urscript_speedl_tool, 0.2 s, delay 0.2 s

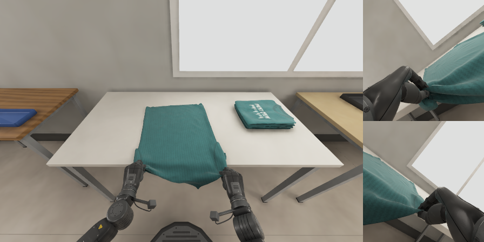R 198 602 272, 0 74 67, -1 -67 74, 0, tips 16 40 125, 22 51 126, 4 49 125, -12 47 122, -28 49 109. L -193 604 306, 0 74 67, 0 67 -74, 0, tips 15 -38 125, 21 -52 126, 4 -54 126, -13 -47 122, -28 -49 109. Base. Head 0 42. Camera 1430, 0 68 73, 100 0 0

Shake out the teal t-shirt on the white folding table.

speedl(in_tool([0.000, 0.000, 0.000, 0.00, 0.00, 0.00]), a=5) # right
rq_move(187) # right
set_thumb([-0.014, -0.180, 0.046]) # right
set_index([0.012, 0.141, 0.021]) # right
set_middle([-0.001, 0.108, 0.015]) # right
set_ring([-0.002, 0.086, 0.000]) # right
set_little([0.002, 0.086, -0.002]) # right
speedl(in_tool([0.000, 0.000, 0.000, 0.00, 0.00, 0.00]), a=5) # left
rq_move(182) # left
set_thumb([-0.012, 0.189, 0.051]) # left
set_index([0.008, -0.144, 0.026]) # left
set_middle([-0.002, -0.095, 0.015]) # left
set_ring([-0.001, -0.081, -0.002]) # left
set_little([0.001, -0.081, -0.002]) # left
set_base([0.000, 0.000, 0.00])
set_head([0.00, 0.00])
